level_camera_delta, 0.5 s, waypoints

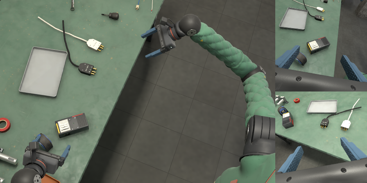R 150 1175 836, -78 61 -11, -18 -6 98, 94. L -194 1171 381, 22 58 78, 96 1 -27, 103. Camera 1389, 8 88 46, 100 -9 0

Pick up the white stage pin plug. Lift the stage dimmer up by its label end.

R422553544497527492493 L499544550489539509496
